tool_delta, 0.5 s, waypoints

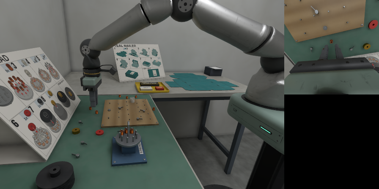R -195 281 625, 0 100 0, 2 0 -100, 22. Base. Camera 1133, 1 35 94, 100 -4 0

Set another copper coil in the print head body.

R498500532500500499500 B500500500
